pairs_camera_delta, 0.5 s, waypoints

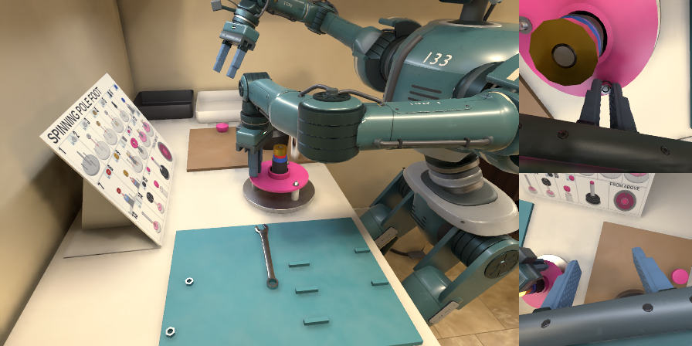R -95 -279 857, -42 88 21, -56 -44 70, 66. L -11 -8 795, -1 86 51, -42 46 -78, 12. Base. Camera 477, 0 -86 -52

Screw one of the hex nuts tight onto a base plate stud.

R: position x=+0 y=+0 z=+0 | L: position x=+1 y=+0 z=+0 rotation rx=-0.3 ry=+16.6 rz=+10.1 grip=+15
